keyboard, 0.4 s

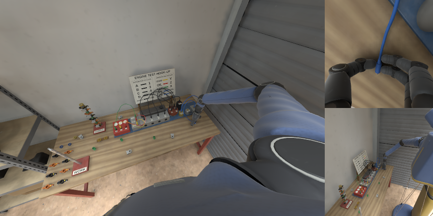R 339 1017 666, 0 100 1, 51 0 86, 10, tips 0 -18 158, 15 15 160, -15 16 160. Base. Camera 1011, 0 75 66, 100 0 0

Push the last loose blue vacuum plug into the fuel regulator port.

> x1 thumb 0 -2 0 middle 0 -1 0
